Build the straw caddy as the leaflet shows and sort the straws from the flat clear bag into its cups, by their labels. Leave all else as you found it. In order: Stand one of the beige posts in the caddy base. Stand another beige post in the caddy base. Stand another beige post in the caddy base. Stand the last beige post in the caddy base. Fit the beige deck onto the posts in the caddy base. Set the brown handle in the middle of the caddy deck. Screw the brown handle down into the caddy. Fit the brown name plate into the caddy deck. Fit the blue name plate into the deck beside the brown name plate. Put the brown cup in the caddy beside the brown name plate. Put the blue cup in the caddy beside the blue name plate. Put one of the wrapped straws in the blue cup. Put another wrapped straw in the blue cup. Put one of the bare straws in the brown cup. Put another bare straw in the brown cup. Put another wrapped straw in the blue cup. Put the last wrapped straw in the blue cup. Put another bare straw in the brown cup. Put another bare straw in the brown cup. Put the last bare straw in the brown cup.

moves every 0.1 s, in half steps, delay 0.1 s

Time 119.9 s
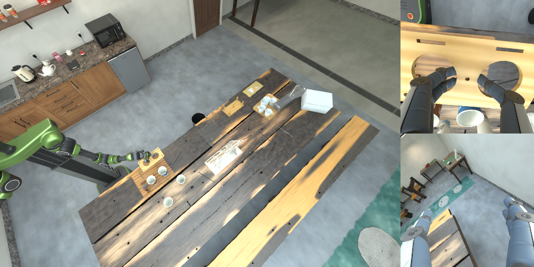C562 R120755151537551422409537481126t500425646i512574647m488574647e095809228 L341920399506600500578495562034t500525645i512474646m488474646e237879385

B500553500
B500556500
B500559500
B500561500
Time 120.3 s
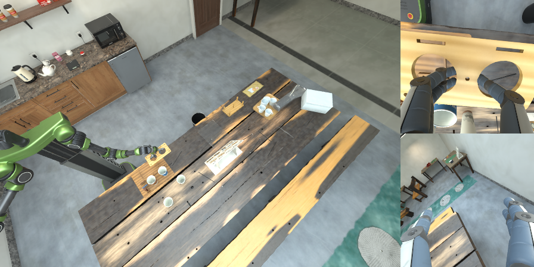C562 R135755163537551422409537481126t500425646i512574647m488574647e112809242 L356920411506600500578495562034t500525645i512474646m488474646e254879398

B500564500
B500567499
B500569499
B500571500
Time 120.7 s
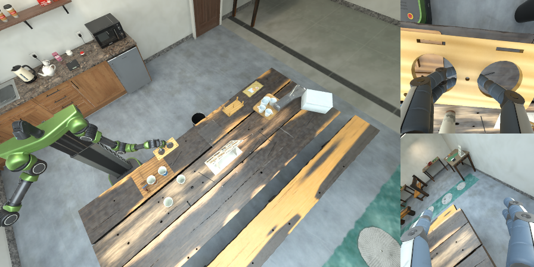C562 R158755181537551422409537481126t500425646i512574647m488574647e132809258 L379920430506600500578495562034t500525645i512474646m488474646e274879415

B500573500
B500574500
B500575500
B500577500
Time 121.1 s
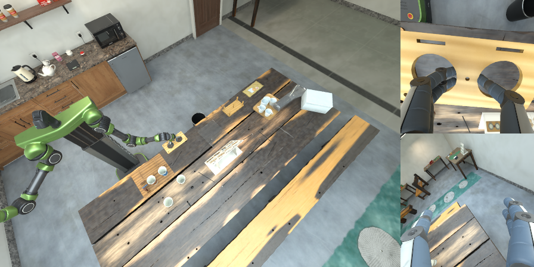C562 R182755200537551422409537481126t500425646i512574647m488574647e155809277 L403920449506600500578495562034t500525645i512474646m488474646e297879433

B500579499
B500579499
B500579500
B500580500
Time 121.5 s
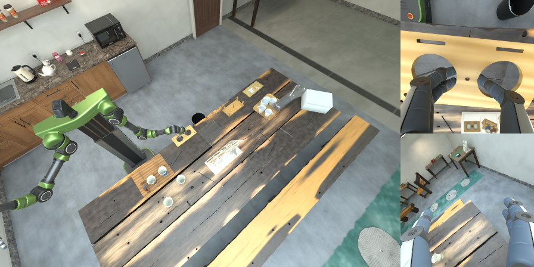C562 R207755221537551422409537481126t500425646i512574647m488574647e180809297 L428920469506600500579495562034t500525645i512474646m488474646e322879453

B500581500
B501581499
B501580500
B500579500
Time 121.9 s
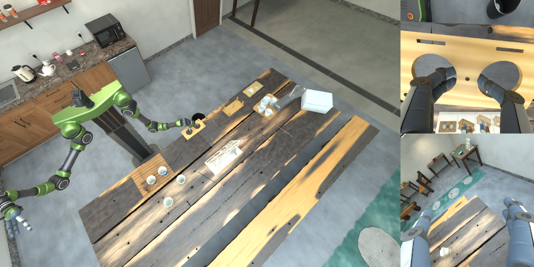C562 R229755239537551422409537481126t500425646i512574647m488574647e206809318 L451920487506600500579495562034t500525645i512474646m488474646e349879474

B499579500
B500578499
B500577499
B500576500
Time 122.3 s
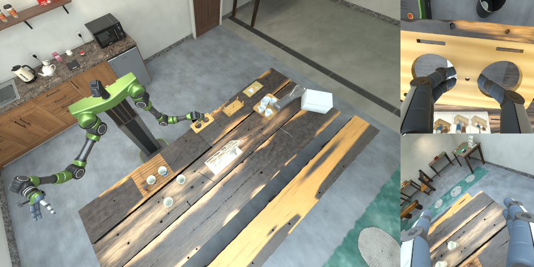C562 R255755259537551422409537481126t500425646i512574647m488574647e231809338 L477920507506600500579495562034t500525645i512474646m488474646e374879494

B500575500
B500573500
B500571500
B500569500
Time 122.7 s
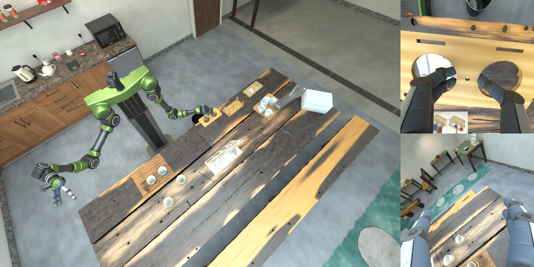C562 R279755279536551422409537481126t500425646i512574647m488574647e256809358 L501920526506600500579495562034t500525645i512474646m488474646e398879513

B500566499
B500564499
B500562500
B500559500
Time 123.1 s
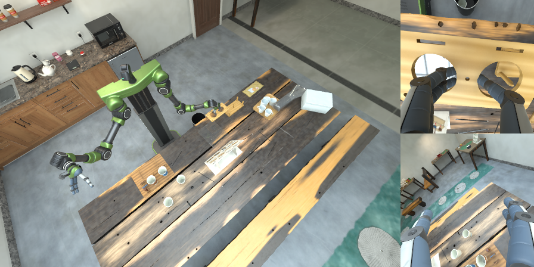C562 R303755298536551422409537482126t500425646i512574647m488574647e277809375 L525920545506600500579495561034t500525645i512474646m488474646e420879531

B500556500
B500553500
B500550500
B500546500
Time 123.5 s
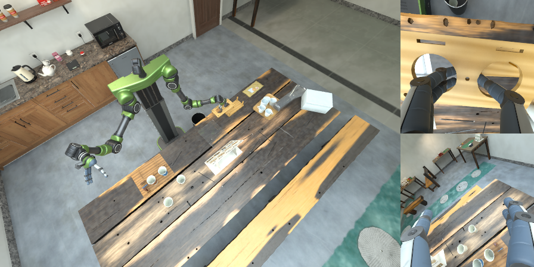C562 R321755313536551422409537482126t500425646i512574647m488574647e296809390 L543920559506600500579495561034t500525645i512474646m488474646e439879545

B500543500
B500540500
Lt500478493 B500536499
B500532499
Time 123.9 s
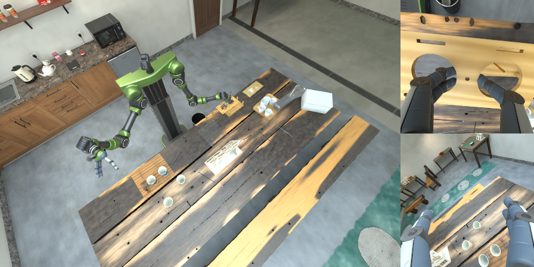C562 R335755323536551422409537482126t500425646i512574647m488574647e310809401 L557920570506600500579495561034t500525645i512474646m488474646e453879557

B500528500
B500524500
B500520500
B500517500
